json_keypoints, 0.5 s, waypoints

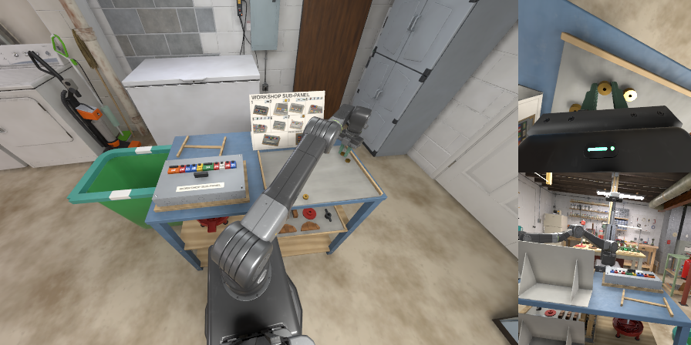R 541 -609 28, -1 1 -100, -90 -43 0, 25. Camera -90 -18 667, 66 -12 -74, -18 -98 0
{"arm": {"points": [542.1, -610.2, 148.4, 561.4, -599.8, 28.3, 521.2, -619.0, 28.5]}}

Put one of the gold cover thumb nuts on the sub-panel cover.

{"arm": {"points": [544.1, -570.1, 233.4, 552.1, -564.6, 113.4, 534.6, -574.4, 113.5]}}
